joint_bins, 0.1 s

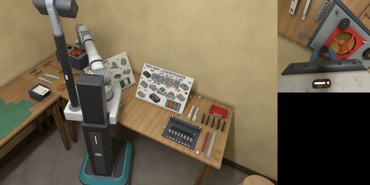R joints -27 71 39 0 70 -169, 728 341 943, -1 0 -100, -27 96 0, 31. Torso joints 599. Base. Camera -963 -294 2012, 73 3 -68, 8 -100 5

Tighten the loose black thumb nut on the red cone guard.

128 128 129 128 128 128 56 128 128 128 128
